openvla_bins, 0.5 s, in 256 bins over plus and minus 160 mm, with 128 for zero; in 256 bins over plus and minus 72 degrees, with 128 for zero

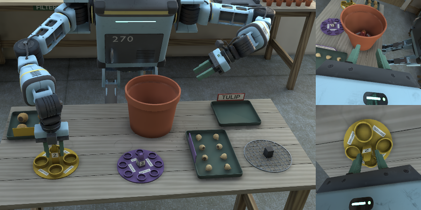R -372 172 1396, -5 81 58, 98 -8 20, 38. L 165 -127 1572, -84 50 21, -14 -57 81, 47. Base. Camera 1780, 5 -82 -58

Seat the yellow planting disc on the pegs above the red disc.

130 123 125 128 128 128 38 128 128 128 128 128 128 109 128 128 128
